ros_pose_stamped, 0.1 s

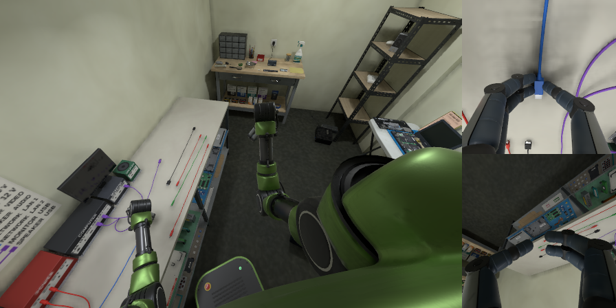R 584 -383 1201, 27 12 -96, -39 92 0, 16, tips 0 -17 130, 12 16 131, -12 16 131. L 545 276 867, 6 -4 -100, 55 83 0, 10, tips 0 14 145, 12 -13 146, -12 -13 146. Base. Head -24 50. Camera 104 -32 1756, 58 -26 -77, -41 -91 0
right_pose: {position: {x: 0.5838, y: -0.3834, z: 1.2005}, orientation: {x: -0.195, y: 0.969, z: 0.032, w: 0.146}}
right_gripper: {position: 0.0160}
right_thumb: {thumb_x: 0.0000, thumb_y: -0.0168, thumb_z: 0.1298}
right_index: {index_x: 0.0115, index_y: 0.0164, index_z: 0.1310}
right_middle: {middle_x: -0.0115, middle_y: 0.0163, middle_z: 0.1307}
left_pose: {position: {x: 0.5454, y: 0.2763, z: 0.8671}, orientation: {x: 0.290, y: 0.956, z: -0.010, w: 0.037}}
left_gripper: {position: 0.0098}
left_thumb: {thumb_x: 0.0000, thumb_y: 0.0139, thumb_z: 0.1446}
left_index: {index_x: 0.0115, index_y: -0.0133, index_z: 0.1458}
left_middle: {middle_x: -0.0115, middle_y: -0.0126, middle_z: 0.1463}
base: {forward: 0.0000, left: 0.0000, turn_left: 0.000}
head: {pan: -0.420, tilt: 0.874}

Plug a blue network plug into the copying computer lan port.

right_pose: {position: {x: 0.5839, y: -0.3834, z: 1.2005}, orientation: {x: -0.195, y: 0.969, z: 0.032, w: 0.145}}
right_gripper: {position: 0.0159}
right_thumb: {thumb_x: 0.0000, thumb_y: -0.0168, thumb_z: 0.1299}
right_index: {index_x: 0.0115, index_y: 0.0169, index_z: 0.1309}
right_middle: {middle_x: -0.0115, middle_y: 0.0171, middle_z: 0.1308}
left_pose: {position: {x: 0.5438, y: 0.2839, z: 0.8943}, orientation: {x: 0.257, y: 0.966, z: -0.009, w: 0.036}}
left_gripper: {position: 0.0000}
left_thumb: {thumb_x: 0.0000, thumb_y: 0.0045, thumb_z: 0.1410}
left_index: {index_x: 0.0115, index_y: -0.0060, index_z: 0.1433}
left_middle: {middle_x: -0.0115, middle_y: -0.0035, middle_z: 0.1431}
base: {forward: 0.0001, left: -0.0001, turn_left: 0.000}
